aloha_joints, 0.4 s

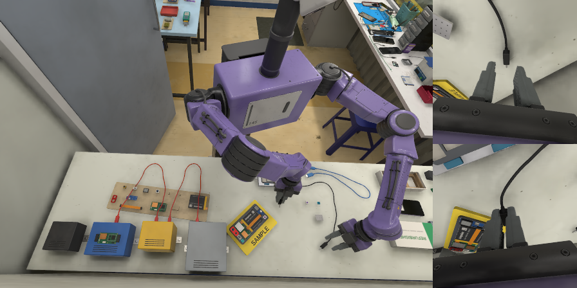R joints 115 -2 51 112 -74 -68 156, 380 7 60, 27 -13 -95, 46 89 0, 11. L joints 89 33 69 73 -46 -64 -40, 594 125 57, 3 -39 -92, 100 7 0, 31. Torso joints 786. Base. Camera 530 -367 931, -48 20 -86, 32 95 4
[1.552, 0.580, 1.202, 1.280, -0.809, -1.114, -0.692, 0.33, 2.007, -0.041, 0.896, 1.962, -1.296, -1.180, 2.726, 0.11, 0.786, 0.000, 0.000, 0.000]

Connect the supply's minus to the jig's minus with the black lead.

[1.501, 0.586, 1.171, 1.307, -0.945, -0.953, -0.525, 0.33, 2.005, -0.042, 0.894, 1.961, -1.300, -1.179, 2.727, 0.00, 0.787, 0.000, 0.000, 0.000]
